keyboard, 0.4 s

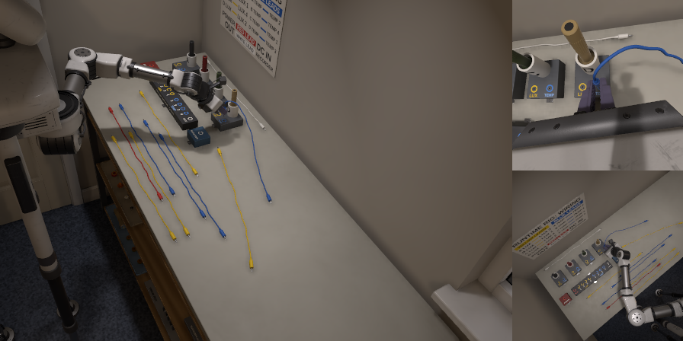R -13 1109 1473, 50 76 41, 63 0 -77, 10. Base. Camera 2047, 7 69 72, 99 -10 0

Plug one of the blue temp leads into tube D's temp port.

> d1 f13 s2 x10
